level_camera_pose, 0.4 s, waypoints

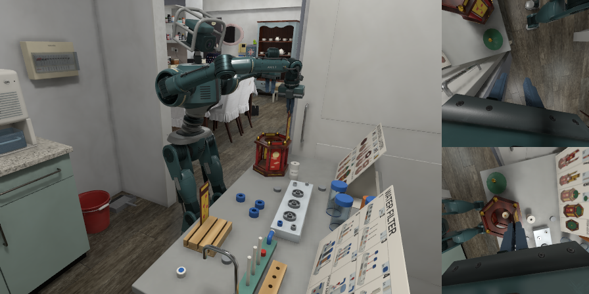R 331 287 1203, 9 98 19, 90 0 -44, 4. L 294 253 1549, 0 100 0, -55 0 84, 36. Base. Camera 1436, 0 37 93, 100 -1 0
R583572551509598519590500456004 L573563637500600500445500584036 B500500500

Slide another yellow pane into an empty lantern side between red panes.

R583592551509598519590500456000
